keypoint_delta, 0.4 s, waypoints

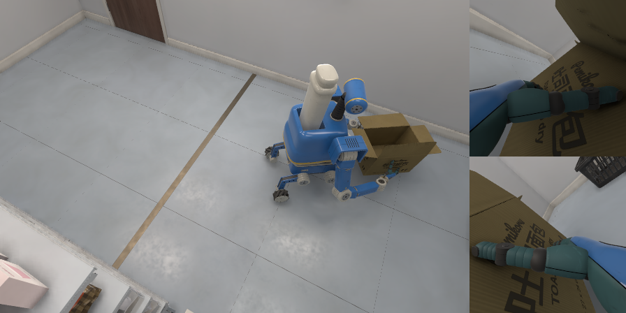R 1157 1708 1088, 12 4 99, 95 28 -13, 96, tips 105 -2 82, 25 130 111, 5 139 114. L 1129 1708 1320, 34 4 -94, -90 -28 -34, 96, tips 105 1 83, 24 -126 113, 5 -137 116. Base. Camera 1959, 0 83 56, 100 0 0

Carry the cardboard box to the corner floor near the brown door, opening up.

R500497509494506498495504501t495496506i500501500m499495503 L502498492494504500496503497t496503505i500502501m499504502 B591506530
